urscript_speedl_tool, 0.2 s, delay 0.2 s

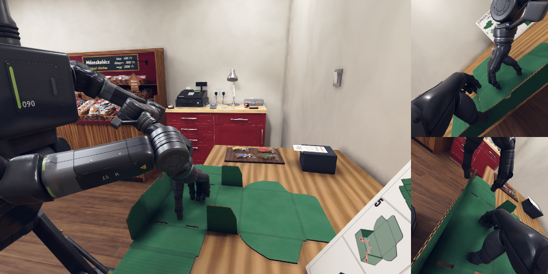R -54 322 510, 0 100 1, 34 -1 94, 76, tips 16 2 124, 21 93 125, 4 92 125, -12 94 121, -27 92 108. L -100 244 622, 29 95 -12, -89 32 34, 60, tips 15 -10 124, 21 -86 125, 4 -86 125, -13 -86 122, -28 -88 109. Base. Camera 1189, 0 25 97, 100 2 0

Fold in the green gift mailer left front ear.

speedl(in_tool([0.002, 0.001, -0.001, 0.00, 0.00, 0.00]), a=5) # right
rq_move(28) # right
set_thumb([-0.005, -0.002, 0.000]) # right
set_index([0.000, 0.000, 0.000]) # right
set_middle([0.001, 0.008, -0.003]) # right
set_ring([0.000, 0.000, 0.000]) # right
set_little([0.000, 0.000, 0.000]) # right
speedl(in_tool([-0.026, 0.263, -0.003, 0.46, 0.07, 0.06]), a=5) # left
rq_move(90) # left
set_thumb([0.000, 0.007, 0.000]) # left
set_index([0.000, 0.000, 0.000]) # left
set_middle([0.000, 0.000, 0.000]) # left
set_ring([0.000, 0.000, 0.000]) # left
set_little([0.000, 0.000, 0.000]) # left
set_base([0.000, 0.000, 0.00])
